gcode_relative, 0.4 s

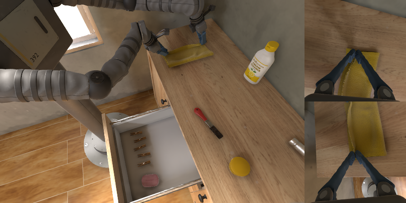R 487 340 262, 35 44 -83, 50 -84 -23, 2. L 691 455 262, 31 20 -93, 54 -84 0, 1. Camera 643 -361 902, -20 49 -85, 97 22 -10

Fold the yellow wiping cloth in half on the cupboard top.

T1 G91 G1 X0.0 Y1.0 Z-1.4 A0.0 B0.0 C0.0 S3.6
T2 G91 G1 X-0.2 Y0.7 Z-0.9 A0.0 B0.0 C0.0 S2.6
